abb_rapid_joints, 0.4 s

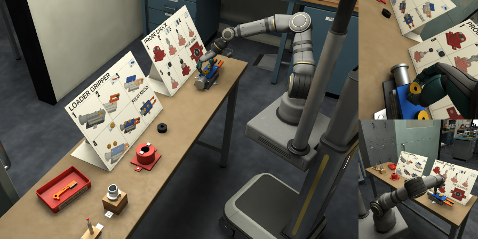R joints 57 49 71 102 -27 36 -38, 520 67 71, 0 0 -100, 60 80 0, 23, tips 13 20 104, 18 55 105, 4 55 105. Torso joints 522. Base. Camera -399 1173 1048, 52 -53 -67, -71 -71 1
MoveAbsJ [56.7,49.4,71.3,102.2,-27.2,35.5,-37.8], vmax, fine, tool0;
g_MoveTo 22.7;
Set_thumb [12.6,19.7,104.0];
Set_index [17.9,55.5,104.7];
Set_middle [3.8,54.5,105.0];
Set_torso [522.3];
Set_base [0.0,0.0,0.0];

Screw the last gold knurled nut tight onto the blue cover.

MoveAbsJ [42.3,25.4,51.1,113.3,-24.0,15.9,-0.4], vmax, fine, tool0;
g_MoveTo 7.7;
Set_thumb [13.8,30.7,101.4];
Set_index [17.9,49.0,103.2];
Set_middle [4.0,49.8,103.2];
